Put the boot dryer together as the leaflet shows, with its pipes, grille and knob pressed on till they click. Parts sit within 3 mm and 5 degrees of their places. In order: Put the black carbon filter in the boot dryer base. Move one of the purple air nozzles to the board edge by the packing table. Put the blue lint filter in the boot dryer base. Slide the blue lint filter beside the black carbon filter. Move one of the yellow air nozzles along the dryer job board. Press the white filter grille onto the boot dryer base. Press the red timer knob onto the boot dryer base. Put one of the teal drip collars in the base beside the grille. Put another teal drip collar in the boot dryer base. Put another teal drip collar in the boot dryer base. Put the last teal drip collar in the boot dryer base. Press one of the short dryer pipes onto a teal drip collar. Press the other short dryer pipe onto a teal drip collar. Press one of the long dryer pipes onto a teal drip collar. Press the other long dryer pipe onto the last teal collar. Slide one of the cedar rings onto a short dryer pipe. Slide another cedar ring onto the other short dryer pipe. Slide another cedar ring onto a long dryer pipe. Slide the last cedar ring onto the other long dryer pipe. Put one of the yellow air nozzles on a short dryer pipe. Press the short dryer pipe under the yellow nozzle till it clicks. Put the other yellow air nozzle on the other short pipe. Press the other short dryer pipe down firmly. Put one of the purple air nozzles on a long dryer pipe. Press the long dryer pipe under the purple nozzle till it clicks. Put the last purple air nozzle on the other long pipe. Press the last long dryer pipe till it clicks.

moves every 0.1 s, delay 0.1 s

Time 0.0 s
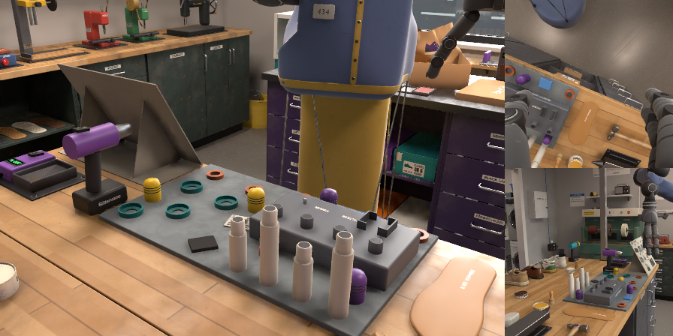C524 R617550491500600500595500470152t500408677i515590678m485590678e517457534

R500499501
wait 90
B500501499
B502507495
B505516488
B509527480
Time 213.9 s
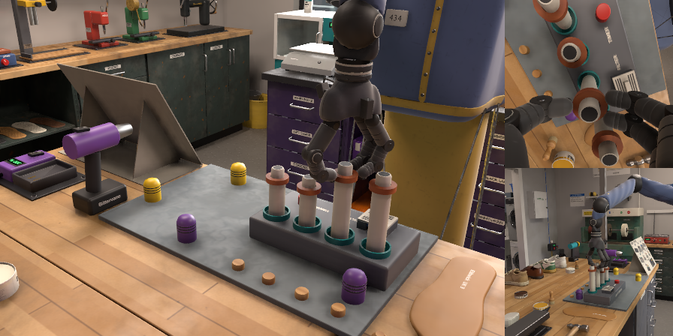C524 R544588448500600500589500545039t500468659i515529660m485530660e489463534

Rt500497500m500503500
R502497500
R501486501
R499476505e500486508
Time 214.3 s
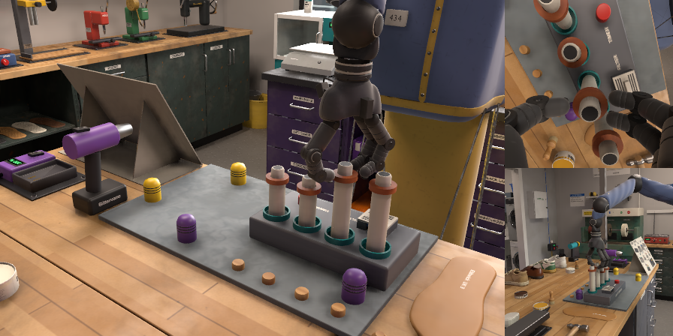C524 R544587448500600500589500545048t500464659i515534660m485534660e489463534

R491479520e488486520
R482490536e475492530
R475502545e468500534
R474509546e468504534
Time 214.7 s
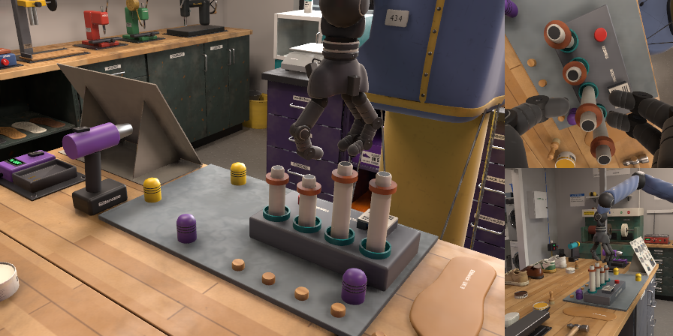C524 R538580459500600500589500545048t500464659i515534660m485534660e483457543

R476513546e468507535
R477512546e470507536
R477512547e471507537
R477512547e472508538
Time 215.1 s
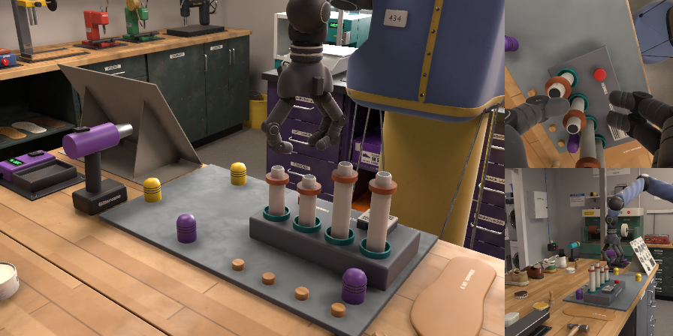C524 R527586479500600500589500545048t500464659i515534660m485534660e470458559

R476512547e472509541
R475512546e474510542
R475513547e475510544
R476513547500499500500e477511546
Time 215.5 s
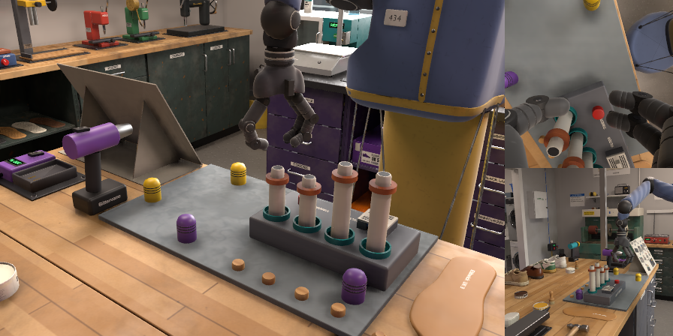C524 R515592499500600500589500545048t500464659i515534660m485534660e458461577

R476512546e479512547
R477511546e480513548
R476512547e482514550
R476514546e484516550
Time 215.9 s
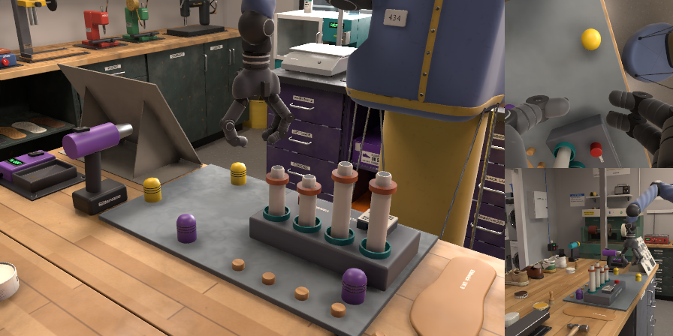C524 R504598520500600499589500546048t500464659i515534660m485534660e449466598

R479521541e486521543
R483528534
R490531521e488532520
R497526510e490534509
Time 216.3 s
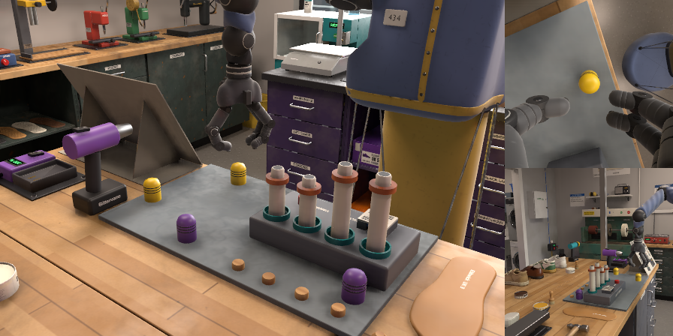C524 R496607535501600499589500546048t500464659i515534660m485534660e443474617

R500515503e494524504
Re497511504
hold
hold
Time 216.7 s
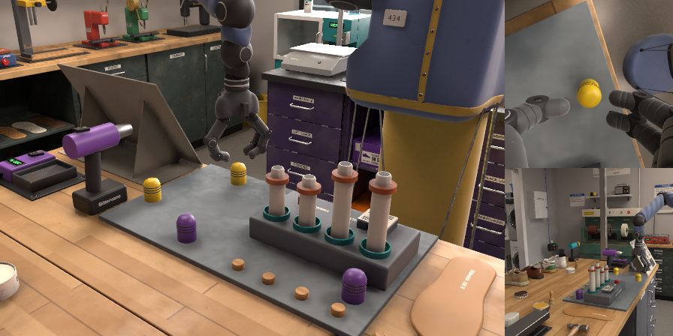C524 R494615537500600500589500546048t500464659i515534660m485534660e440483619

R502508500t500502500i500498500m500498500
R501517499t500503500i500497499m500497499
R501526499t500502500i500498500m500498500
R501528500t500505498i500495499m500495499
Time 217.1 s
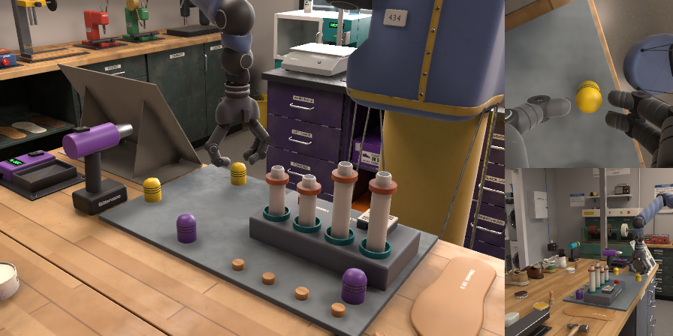C524 R494620537500600500589500546044t500466659i515532660m485532660e440486617

R502523501t500501500i500500501m500500501
R502515501t500499500i500501500m500501500e497517502
R502506501t500498501e498512504
Ri500501500
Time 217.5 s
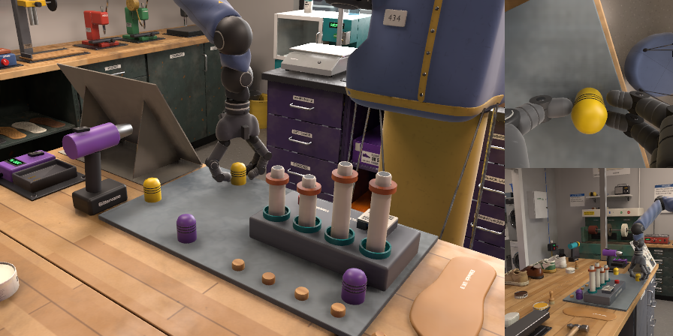C524 R495629537500600500589500546042t500467658i515532660m485532660e439493615

R501498500
hold
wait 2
Rt500509500i500492500m500492500
Rt500512500i500488500m500488500
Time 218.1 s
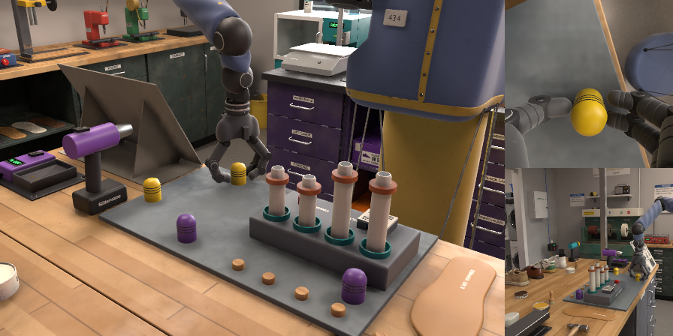C524 R495629537500600499589500546043t500467659i515532660m485532660e438494615

Rt500507500i500492500m500492500
Rt500502497i500499498m500498498
Rt500510493i500494495m500493495
Rt500517490i500488493m500488493
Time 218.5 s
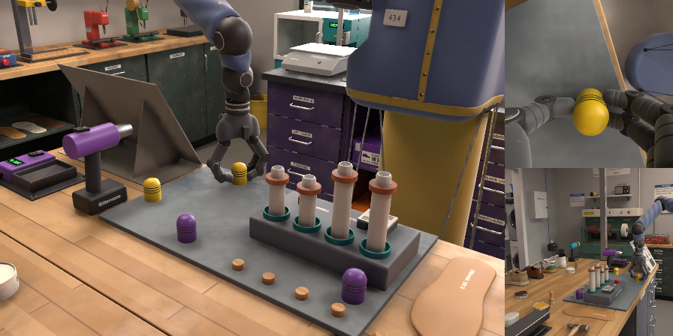C524 R495629537500600499589500546031t500473660i515526661m485526661e438494615

Rm500487494
Rt500517493i500485494m500485494
Rm500484494
hold
Rm500484493
R502492499
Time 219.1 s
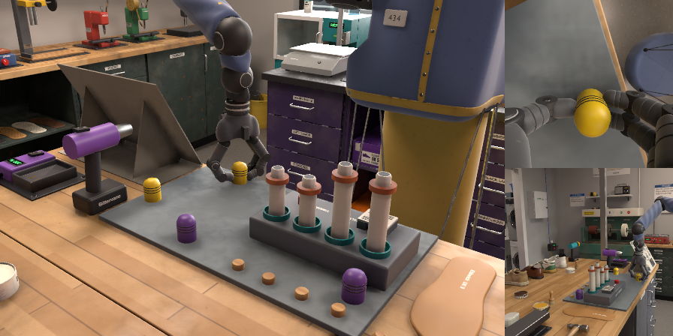C524 R495629537500600499589500546029t500475657i515526660m485527660e438494615

R502481498
R504471491
R508466479
R512466466e508478473
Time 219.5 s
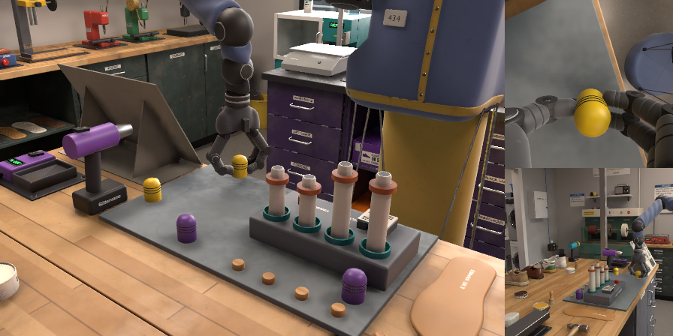C524 R495623536500600499589500546029t500475658i515526660m485527660e439491616

R514471459501501500500e510480464
R515473455500501499500e511483464
R514475457500500499500e511486467
R514474457e513486466
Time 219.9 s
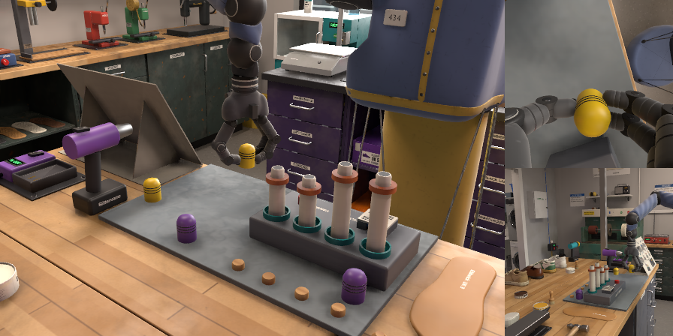C524 R500610519501600500589499545029t500475658i515526660m485527660e443482601

R515474457500500499500e514487467
R515474456e514488468
R515474457e515489468
R515474457499500499500e516488470
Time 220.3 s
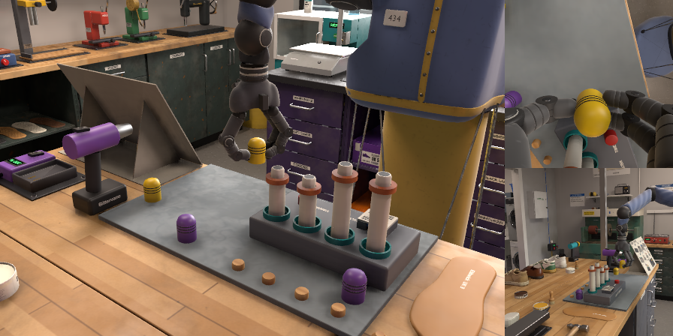C524 R506599500502600500589498545029t500475658i515526660m485527660e450475585

R515475457
R514475457
R514477457
R513487464
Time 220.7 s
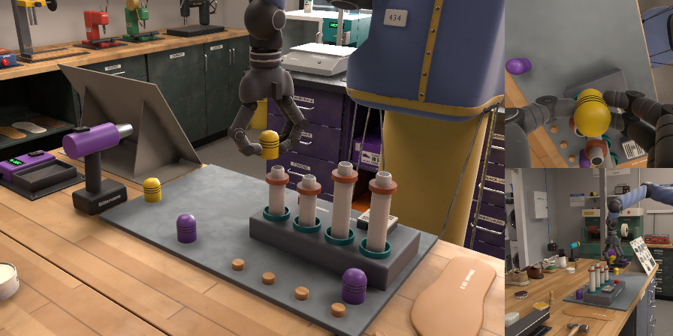C524 R512588481503600500589497545029t500475658i515526660m485527660e458469571

R509503478
R504511490
R502507498499500499500e500505497
Re499501501
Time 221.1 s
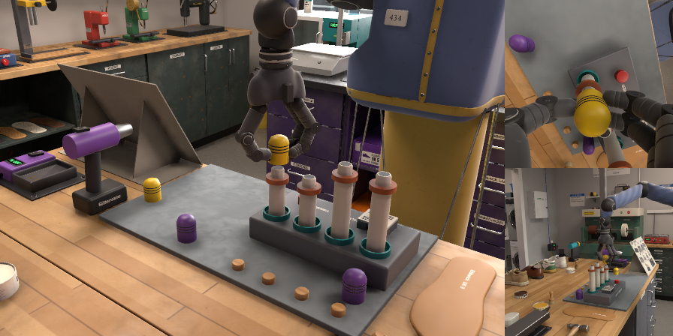C524 R515588470503600500589497545029t500475658i515526660m485527660e463470562

hold
R502498500
hold
hold
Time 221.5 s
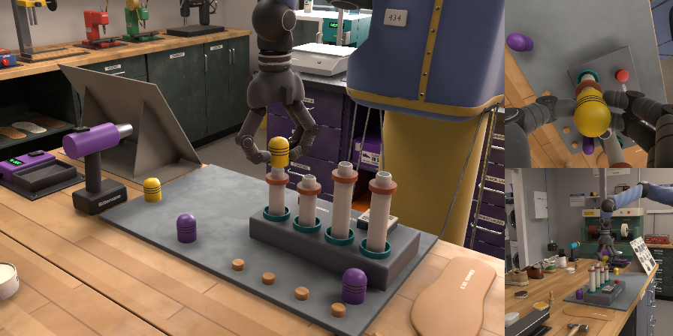C524 R515588470504600499589497545029t500475658i515526660m485527660e463469562

R501502500
R501505500
R502507500t500516493i500484493m500483492
R502507500
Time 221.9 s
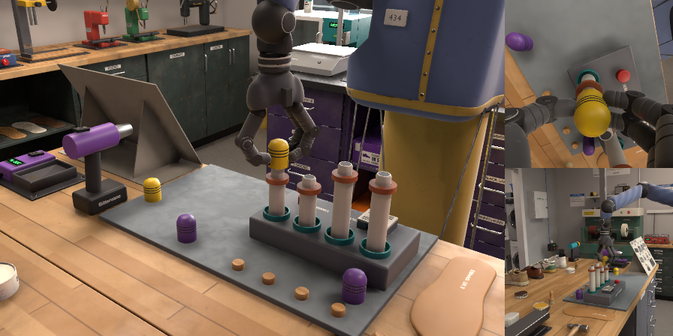C524 R515589470504600499589496545029t500475658i515526660m485527660e462470562

R502507500
R502508500
R502507500
R502505500
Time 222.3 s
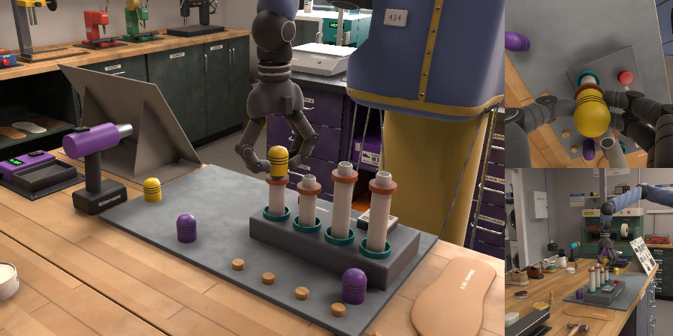C524 R515593470504600499589496545029t500474658i515526660m485526660e462473561

hold
hold
hold
hold
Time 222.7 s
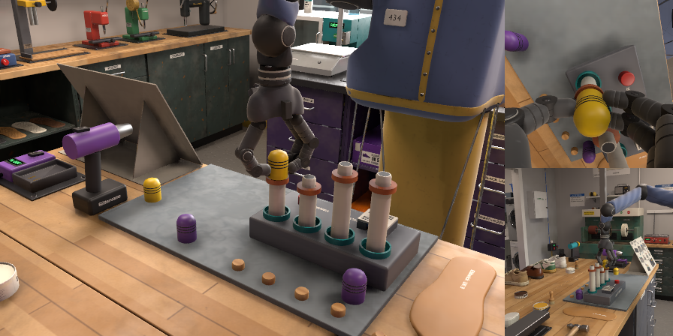C524 R515595470504600499589497545029t500474658i515526660m485526660e462474561

Rt500512495i500488495m500488494
Rt500504498i500496498m500496498
Rt500499500i500501500m500501500
Rt500498500i500502500m500502500
Rt500497500i500504500m500503500
Rt500496501i500504500m500504500
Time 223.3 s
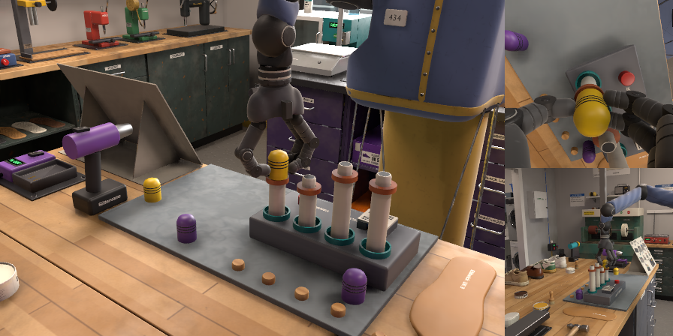C524 R515595470504600499589497545032t500473658i515527660m485528660e462474561

Rt500489505i500511507m500511507
Rt500489506i500509506m500509506
Rt500493505
Ri500502501
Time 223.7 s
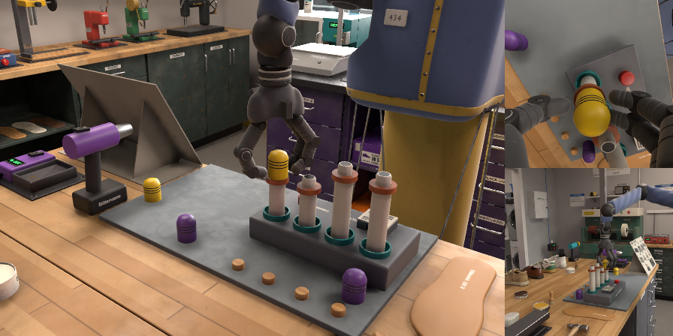C524 R515595470504600499589497545051t500463662i515537665m485537666e462474561

R501501500
R501511501500499501500
R502522501500499502500t500499500
R503527501500500503500
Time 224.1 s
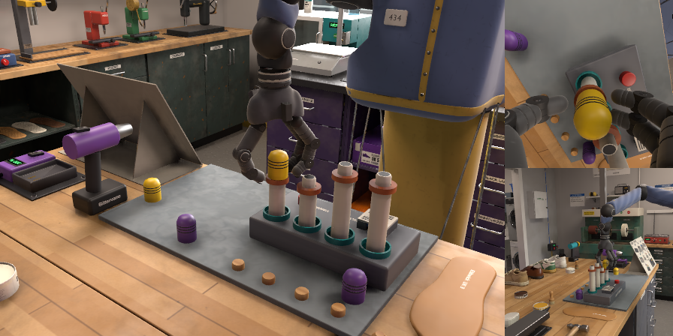C524 R515597470504600499589497546055t500461665i515538666m485538666e462475560

R502525500500500503500e503513489
R502514501500500502500
R502503501
hold
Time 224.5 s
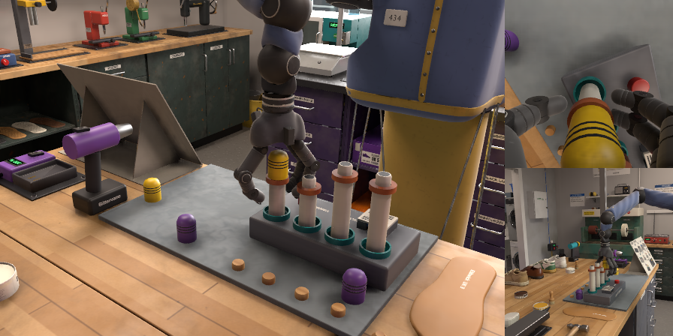C524 R515607470501600500589500546056t500460665i515538666m485538666e463480556

hold
Rt500502497i500496494m500496494
Rt500512494i500488494m500488494
Ri500488495m500489495
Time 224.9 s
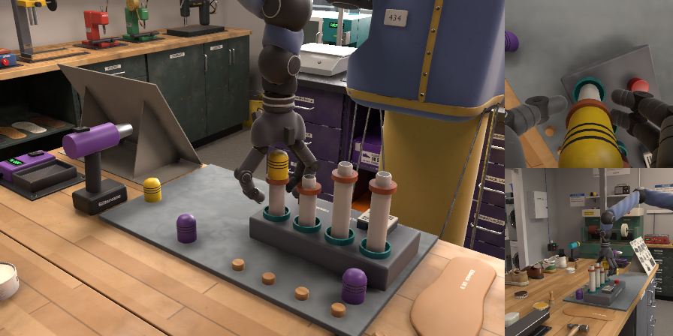C524 R515607470500600499589500546054t500460664i515537665m485537665e463480556

Ri500490499m500490499
Rt500503499i500489500m500489500
Rt500502500i500495500m500495500
Rt500504500i500495500m500494500
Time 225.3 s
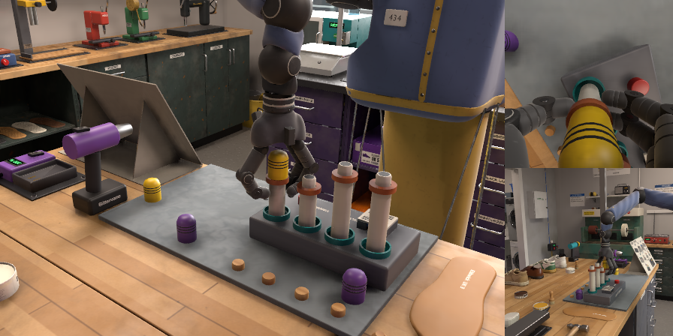C524 R515607470500600499589500546030t500472659i515523660m485524661e463480556

Rt500506500i500500499m500500499
Rt500500499i500499499m500499499
R501499500t500506496i500493496m500493496
Rt500513493i500487494m500487494
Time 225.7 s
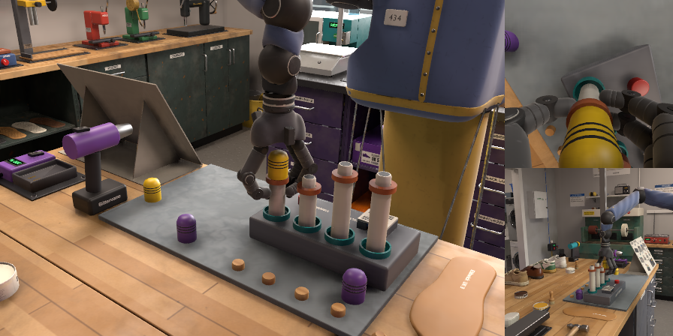C524 R515607470500600499589500546025t500474659i515522660m485522660e463480556

Rt500518490i500483492m500483492
Rt500517491m500484492
R501496500t500518491i500483492m500483492
R501494500
R501494500
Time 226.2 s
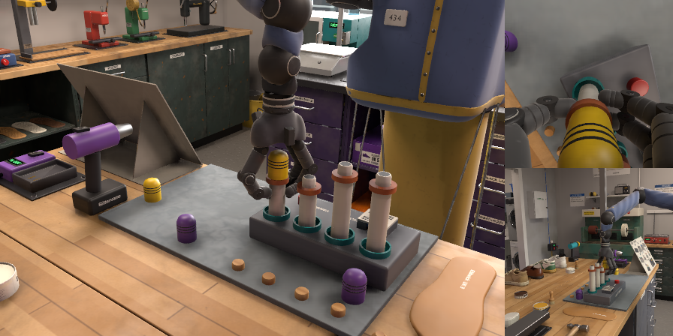C524 R516607470501600500589499546023t500475658i515521660m485521660e463480556

hold
R501500500
R500504499
R500507500
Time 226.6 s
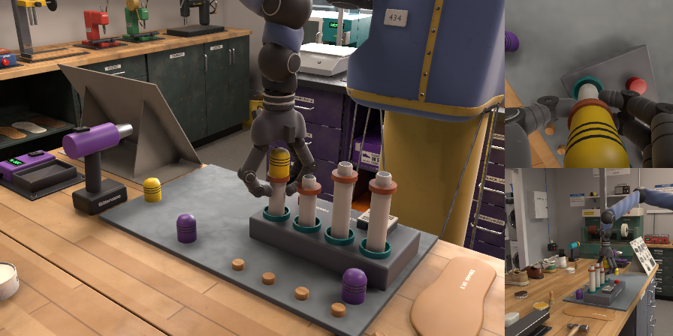C524 R516606470501600499589500546022t500476658i515521661m485521661e463479556

R501507500
R501509500
R500510500
hold
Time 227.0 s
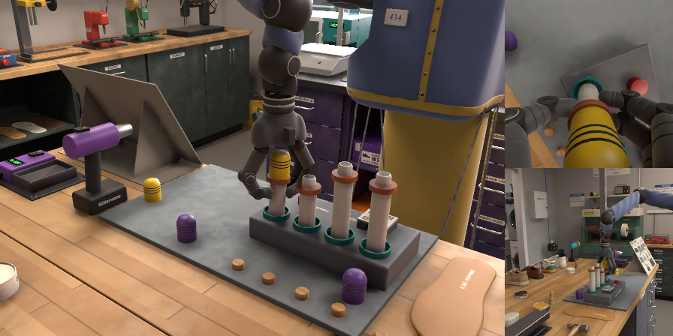C524 R516607470501600499589499546023t500476658i515521660m485521660e463481556

hold
R500504500
R501500501
R501498501
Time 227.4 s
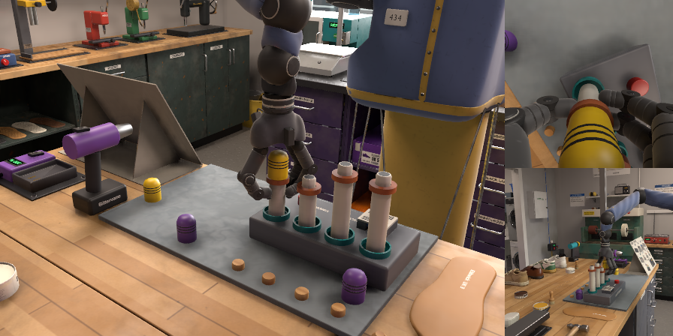C524 R515607470501600500589499546023t500476658i515521660m485521660e463481556

R501496500
hold
hold
Rt500513493i500486493m500486493
Rt500505498i500495498m500495498
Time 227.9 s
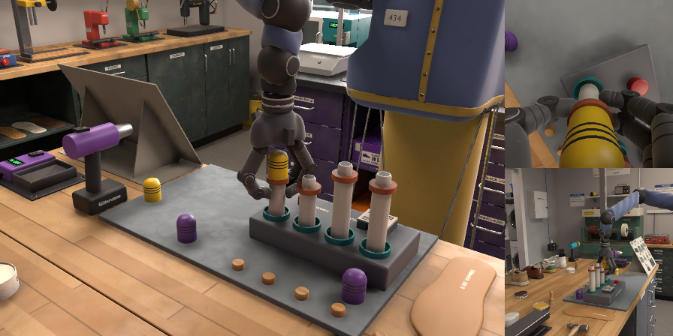C524 R515607470501600500589499546022t500476658i515521661m485521661e462480556

Rt500499500i500501500m500501500
Rt500498500i500502500m500502500
R502497501t500497500i500504500m500504500
Rt500496500i500504500m500504500
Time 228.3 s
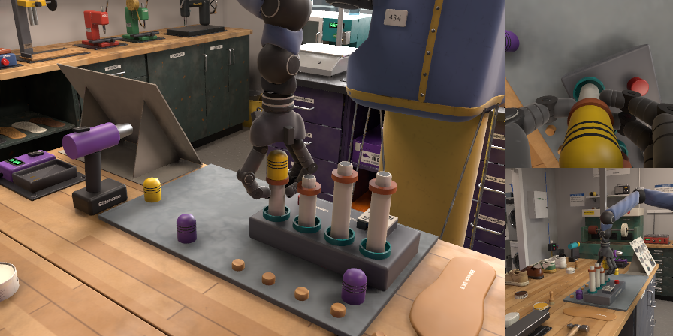C524 R515607470501600499589500546026t500474659i515523661m485522661e463480556

Rt500488501i500512499m500512499
Rt500487505i500514505m500514505
Rt500491505
hold
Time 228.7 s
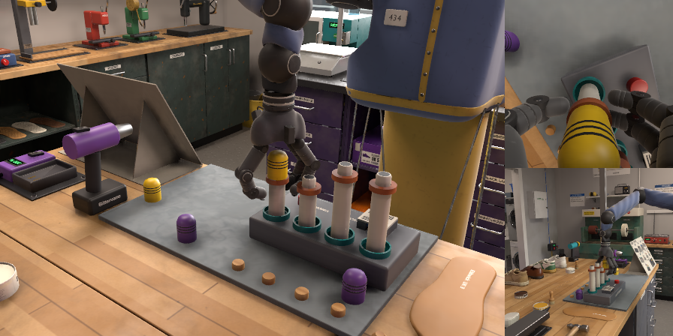C524 R515607470500600499589500546051t500462662i515536664m485535664e463480556

R501497500
R501486500
R502472500e502484505
R502458500e504475508
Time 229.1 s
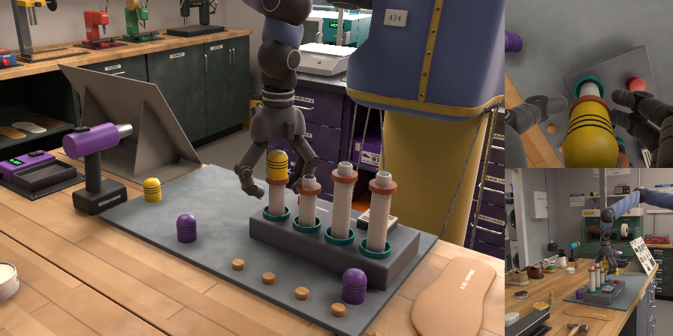C524 R515605470500600499589500546056t500460664i515539666m485538666e463479557

R501449500500501500500e504472511
R497444503501504500500e502472515
R491448507501508500500e501473518
R483464510501513500500e501471521
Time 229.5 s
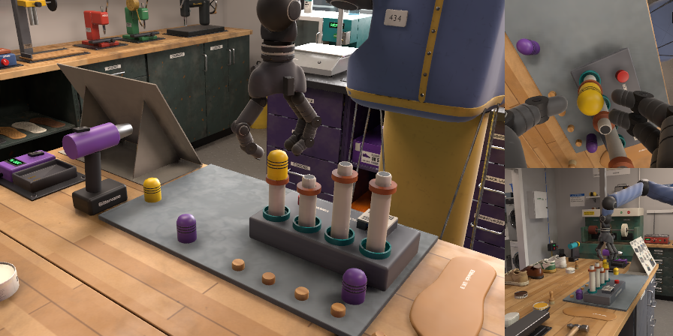C524 R514581471500600499591500542056t500460664i515539666m485538666e464466562

R478482514501517500500e497480522
R476497516501518500500e490497521
R475507516500519500500e485510520
R475512515500519500500e484514518
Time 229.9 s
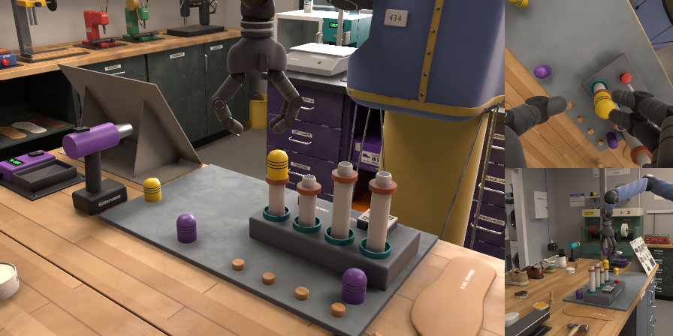C524 R504575477501600499598500518056t500460664i515539666m485538666e462458572

R475513516500519500500
R476513517501519501500
R477513517501519501500
R477512516500519501500
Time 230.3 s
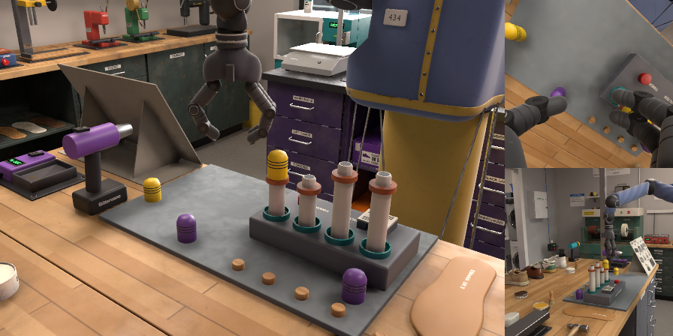C524 R492581484500600500599500489056t500460664i515539666m485538666e456464581

R475513516500519500500e487514520
R476513516500519500500e489513519
R476513516500519501500e489514519
R476513516500519501500e489515519
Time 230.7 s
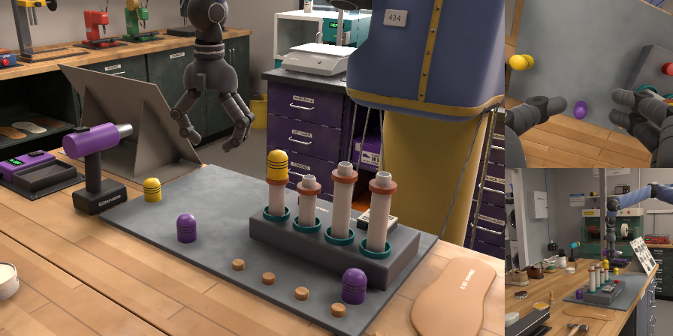C524 R481588491501600500592499461056t500460664i515539666m485538666e450469589

R475512516500519500500e489515519
R476513516500519500500e490515519
R476513516500519501500
R476512516500519501500
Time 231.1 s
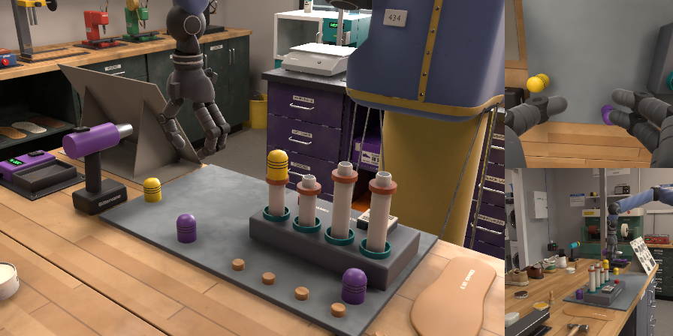C524 R470594498501600500577499436056t500460664i515539666m485538666e446475598

R476512516500519501500
R476513517500519500500
R476513517500519500500e493513518
R475512516500519501500
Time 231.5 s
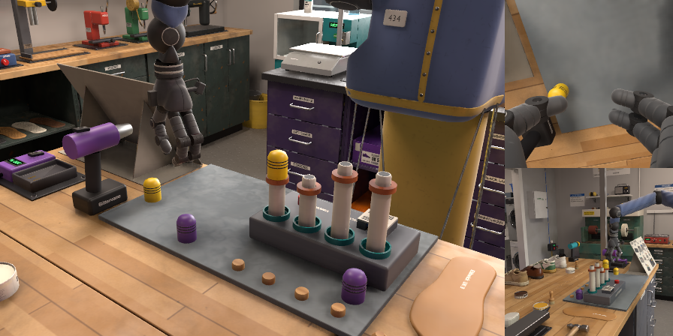C524 R459600505501600500555499417056t500460664i515539666m485538666e442481606

R476512516500519501500
R477515516500519500500
R477517515500518501500
R485520510500512501500e497513506
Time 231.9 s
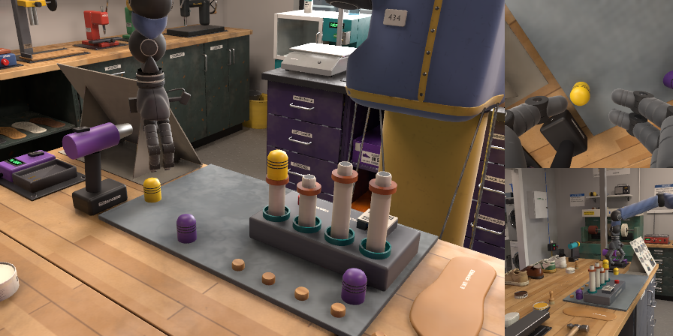C524 R447607512501600500529499404056t500460664i515539666m485538666e440486614

R493521506500506500500
R499513502
hold
R502498500500500501500
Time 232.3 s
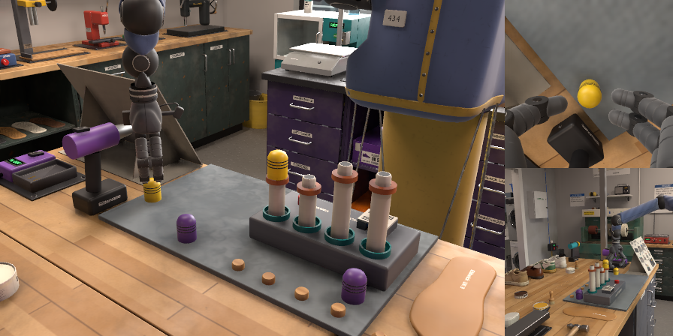C524 R444614514501600500521500402056t500460664i515539666m485538666e439491616

hold
R501500500t500502498i500496494m500496494
R501507500t500505494i500495494m500495494
R502516500i500495495m500495495
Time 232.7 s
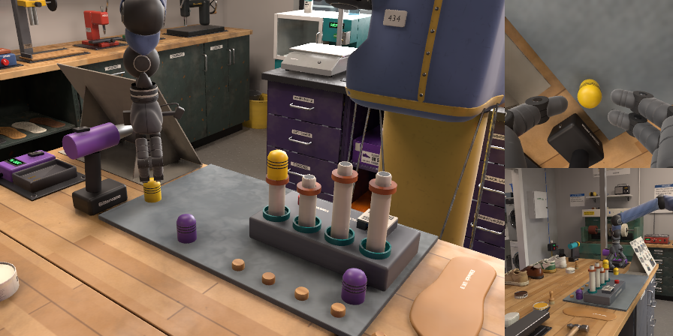C524 R444615514500600500521500402052t500462663i515536663m485536663e439491616

R502525500499500501500i500497499
R502529500e498517495
R502524501t500501500e499513494
R502515501t500499503i500498500m500498500
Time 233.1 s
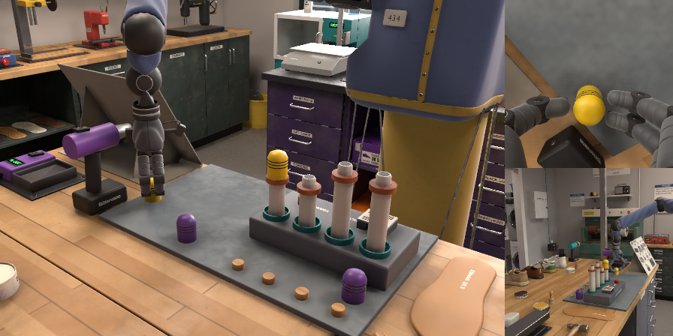C524 R444626514500600500521500402045t500465658i515532660m485533660e438496614

R501506501t500504501i500495498m500494498
R501500500t500501500i500499500m500499500
Rt500504497i500497499m500497499
Rt500499499i500503501m500503501
Rt500504500i500497501m500497501
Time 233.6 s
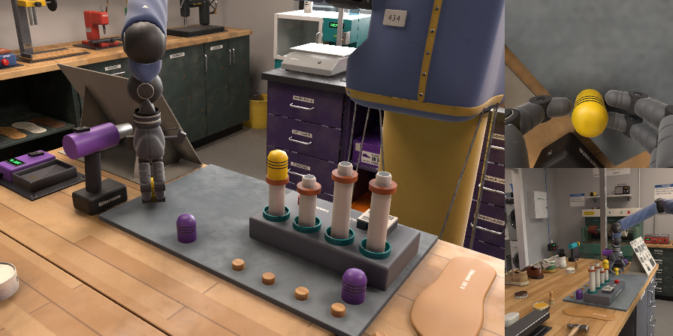C524 R444629514499600499521499402039t500468658i515529659m485529659e438498613

Rt500511501i500490501m500490501
Rt500505499i500496499m500496499
Rt500509495i500493496m500493496
Rt500515491i500488493m500487493
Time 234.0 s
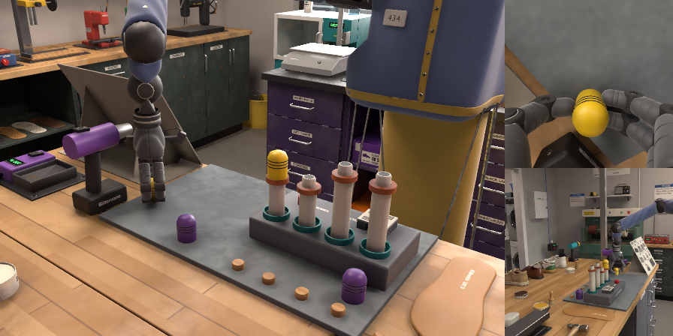C524 R444629514499600499521499402031t500472659i515525660m485526660e438498613

Rt500516492i500487494m500486494
Rt500517493i500485494m500484494
Rm500484493
hold
Rt500516492i500484493
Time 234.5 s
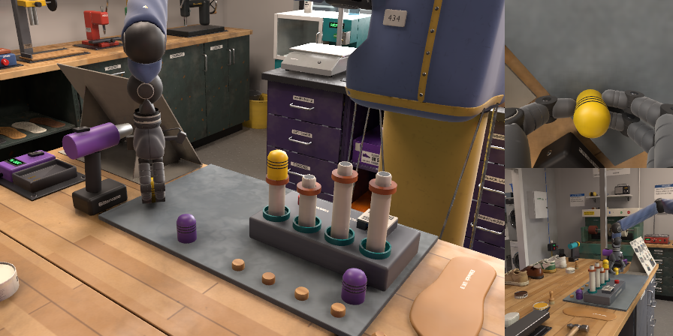C524 R444629514499600499521499402029t500474657i515525660m485526660e438498613

hold
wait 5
R502485500500499500500
R505471498500498500500
R515463491500492500500e503482496
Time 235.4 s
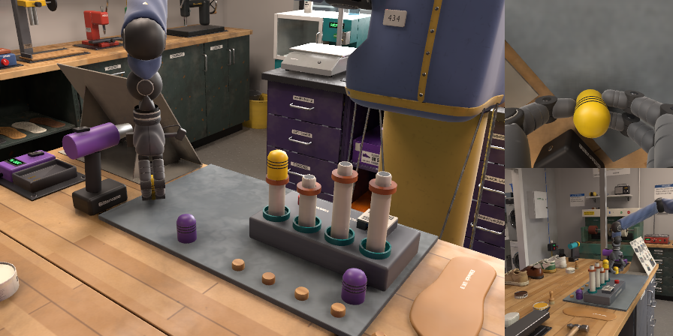C524 R444627514499600499521499402029t500474657i515525660m485526660e438497614

R526463485500486500500e505480487
R532467480500482500500e506482481
R534472479501481500500e507484477
R534474479500481500500e508484476
